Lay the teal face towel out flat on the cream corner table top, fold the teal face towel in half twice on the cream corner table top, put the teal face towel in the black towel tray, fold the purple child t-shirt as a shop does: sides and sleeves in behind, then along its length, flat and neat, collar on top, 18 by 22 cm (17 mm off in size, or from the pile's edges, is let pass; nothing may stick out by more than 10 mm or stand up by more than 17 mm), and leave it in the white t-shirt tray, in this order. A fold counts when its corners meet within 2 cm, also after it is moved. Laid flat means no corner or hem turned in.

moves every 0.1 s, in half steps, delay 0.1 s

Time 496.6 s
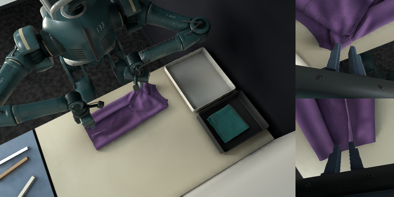C566 R430745325508599486550484415017e358667308 L485742374502600502402502517017e550679407

R524494533511502506500 L517494517506470505500
R525496536511502506497 L516496516507468504497
R527498540511502506500 L514500517509468502500
R527502543511502506497 L514502517507468501497
R531504547512502505500e555500499 L513506516506468499500
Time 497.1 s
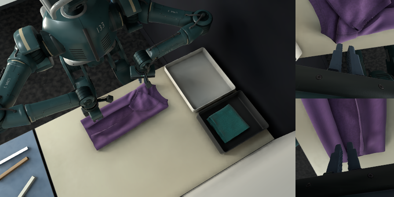C566 R437743335501600496549496413011e371666306 L489740379496600509401497487011e553680417

R535504549510502503500 L514510514506468499500
R535506552507502504500 L514512514506468499500
R535508552507504504493 L513514513504470498493
R528508541506502502500 L510512510503476497500
R520508529 L506510508503482497500
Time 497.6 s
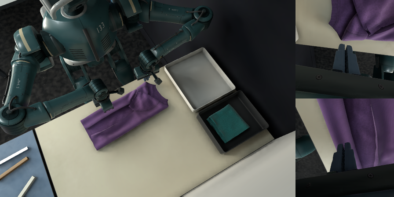C566 R447744348497600505547505412000e388668307 L493743383493599512409499457000e555682424

R510504516502502501500
L500502500500498500500
R500500500
L500500500
R500502500
R500508500 L500508500e500496497
